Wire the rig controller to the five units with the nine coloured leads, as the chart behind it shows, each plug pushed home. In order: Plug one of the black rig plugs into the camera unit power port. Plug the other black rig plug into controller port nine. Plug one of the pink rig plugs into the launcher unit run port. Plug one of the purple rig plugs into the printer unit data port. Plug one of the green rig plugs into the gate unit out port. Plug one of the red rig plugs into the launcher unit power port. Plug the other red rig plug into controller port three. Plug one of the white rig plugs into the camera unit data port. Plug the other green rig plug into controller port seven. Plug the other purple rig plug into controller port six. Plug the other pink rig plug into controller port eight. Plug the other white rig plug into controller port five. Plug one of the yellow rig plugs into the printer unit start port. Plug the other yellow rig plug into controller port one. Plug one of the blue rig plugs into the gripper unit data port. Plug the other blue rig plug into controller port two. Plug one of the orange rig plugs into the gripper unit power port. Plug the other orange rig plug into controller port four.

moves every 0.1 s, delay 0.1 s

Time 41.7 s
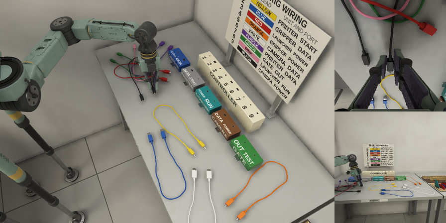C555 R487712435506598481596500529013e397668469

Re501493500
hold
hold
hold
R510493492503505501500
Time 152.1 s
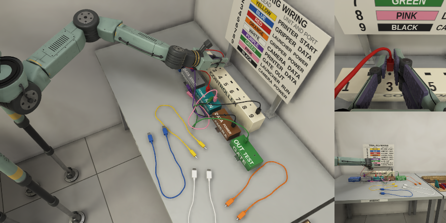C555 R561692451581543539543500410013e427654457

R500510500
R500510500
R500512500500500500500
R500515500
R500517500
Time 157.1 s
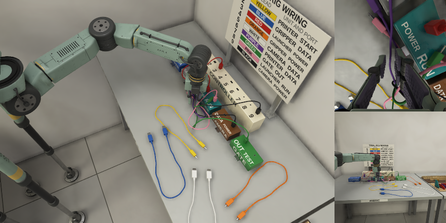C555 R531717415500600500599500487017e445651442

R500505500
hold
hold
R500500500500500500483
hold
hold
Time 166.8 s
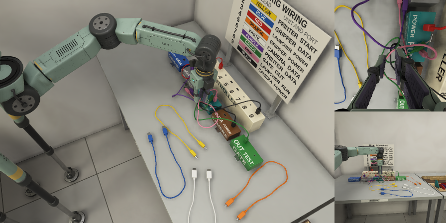C555 R536699405500600500589500547018e450642433

hold
R500500500500500499482
hold
hold
hold
hold
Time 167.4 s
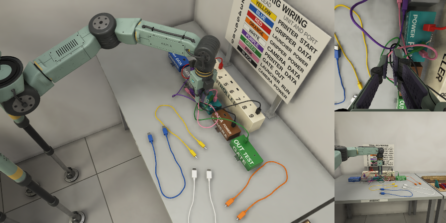C555 R536699405501600500588499547005e449642434

hold
hold
hold
R496495502500493501522
R492490503500485501500
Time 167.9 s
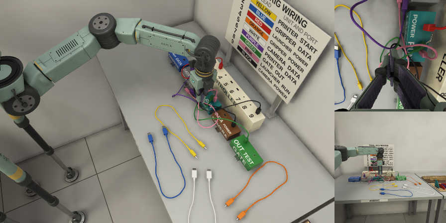C555 R536699405501600500589499547000e449642434

R487487505500476500500
R484490506500469500500e484487512
R482494507500466500500e483486513
R482498507500466500500e485489512
R484505506500471500500e488494511
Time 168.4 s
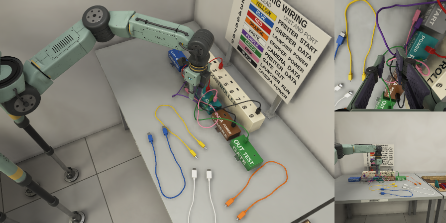C555 R529694408500600500561500579022e444637438

R488511505500478500500
R494516502500489501500
R498518500
R500517500
R500512501500500500500
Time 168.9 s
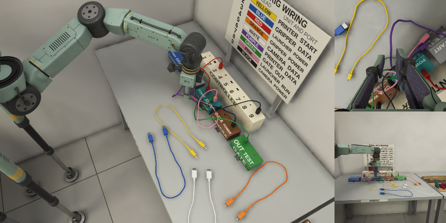C555 R524700410500600501533500594022e440637442

R500506500
R500502500500500500478
hold
hold
hold
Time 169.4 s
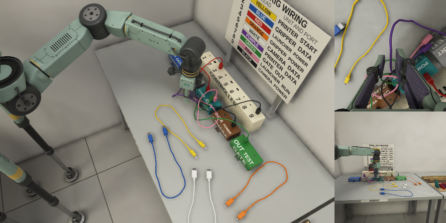C555 R524703410500600501533499594018e440639443

hold
hold
hold
hold
hold
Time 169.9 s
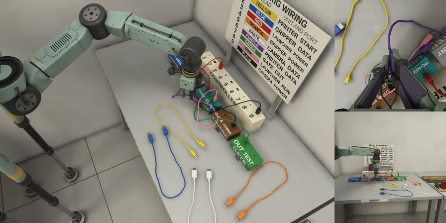C555 R524703410500600501533500594003e440639443

hold
R503494499501503499500
R506487497502507499500e503491493
R510478496504511498500
R511473495505514497500
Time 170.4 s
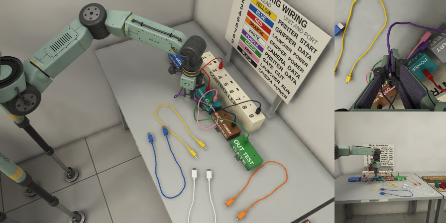C555 R525701409501600502538498593002e441638442

R511470495506515496500
R510468496507514496500
R507466496508513495500e501491494
R505465497508512495500e499491496
R503465498508511494500e497494500
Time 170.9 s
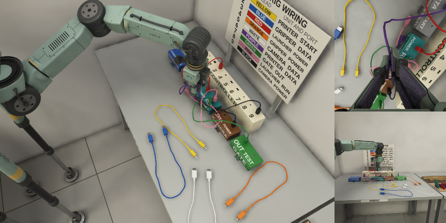C555 R530685407509599512558485580002e443631437

R502463499508511493500e496492500
R501464499507510493500e494492501
R502464499507510493500e496495501
R502464499507510493500
R502466499506509493500
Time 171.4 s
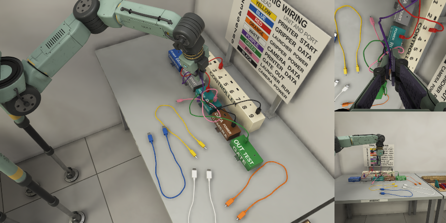C555 R531667406523595522569468565002e440628437

R501471499505508493500e495494502
R500478499504506495500e497502504
R501488501503504497500e500504503
R501495500
R500499500500500500500
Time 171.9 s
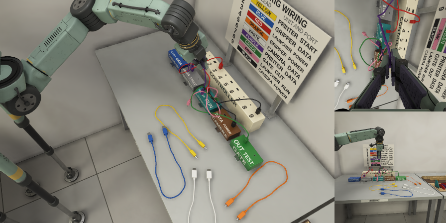C555 R532654406535590526573456552002e439626438

hold
R500500500
hold
hold
hold
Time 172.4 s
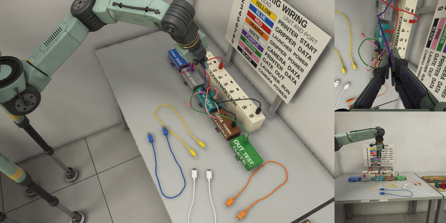C555 R532654406535590526573456552002e439626438

hold
hold
hold
hold
hold
